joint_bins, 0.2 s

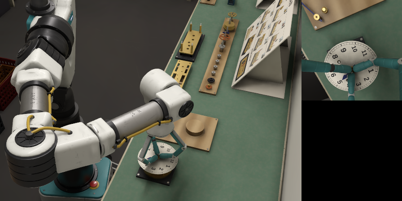R joints -45 103 48 123 -85 84 -71, 379 -311 34, 1 -1 -100, 40 -92 1, 6, tips 0 -7 164, 8 5 166, -10 5 166. Torso joints 299. Camera 407 -1067 983, -5 73 -68, 100 7 0

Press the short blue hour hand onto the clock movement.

128 128 127 129 127 126 127 0 128 127 128 128 128 128 128 128 127 128
